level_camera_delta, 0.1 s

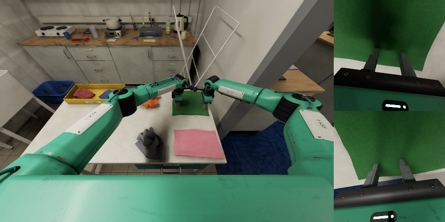R 275 635 556, 1 100 1, 2 -1 100, 46. L 78 637 567, 1 100 -1, -2 0 -100, 46. Base. Head 0 52. Camera 1517, 0 79 62, 100 0 0

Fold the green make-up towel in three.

R501501500 L500501501 B500500500 E500500
